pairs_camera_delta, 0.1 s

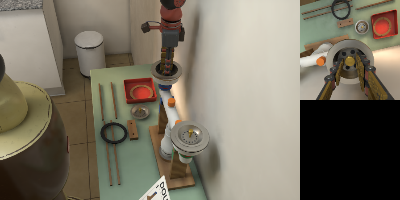R 61 -112 1077, -3 71 70, 1 -70 71, 31. Camera 1011, 2 -70 -71

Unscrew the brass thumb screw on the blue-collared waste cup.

position x=-1 y=-1 z=+0 rotation rx=-0.7 ry=+20.2 rz=+20.5
